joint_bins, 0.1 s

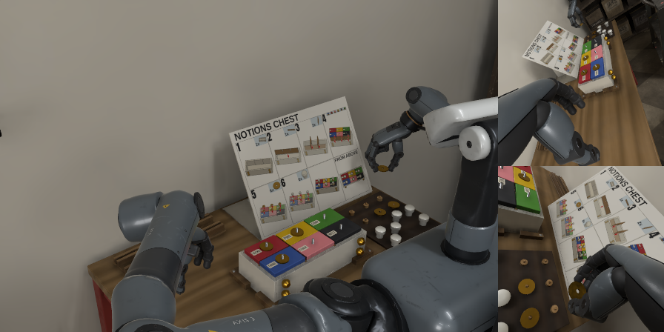R joints 44 65 -20 66 96 -80 -51, 637 -454 127, 0 0 -100, 63 78 0, 25, tips 17 26 124, 25 68 125, 6 66 125, -13 42 59. L joints 90 116 -83 136 125 -50 -28, 439 260 209, 1 0 -100, -52 85 0, 66, tips 17 -6 124, 27 -88 125, 6 -88 125, -13 -40 67. Torso joints 591. Base. Camera -333 623 936, 73 -47 -50, -54 -84 0

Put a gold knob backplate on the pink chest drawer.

118 132 131 149 129 133 142 26 128 128 128 128 128 128 128 128 128 128 128 128 128 128 128 128 128 128 128 175 128 128 128 128 128 128 128 128 128 128 128 128 128 128 128 128
